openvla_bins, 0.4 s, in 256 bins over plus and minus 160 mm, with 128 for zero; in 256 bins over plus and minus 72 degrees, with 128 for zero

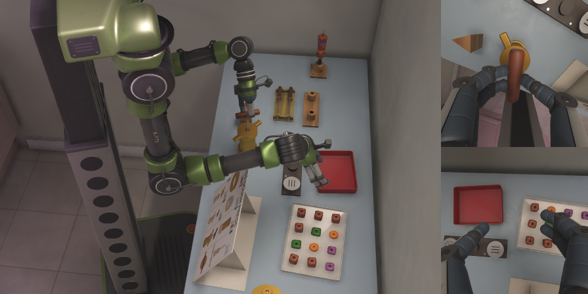R 308 72 1843, 53 54 66, 1 77 -64, 74, tips 0 -46 145, 12 45 147, -12 45 146. L 90 -114 2000, 4 63 77, 23 75 -62, 13, tips 0 15 144, 12 -15 146, -12 -15 145. Base. Camera 2409, -3 -64 -76

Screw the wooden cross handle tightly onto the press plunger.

128 128 128 128 128 128 150 128 128 128 128 128 128 128 128 128 129 123 122 126 109 105 0 128 128 128 128 128 128 128 128 128 128 128 128
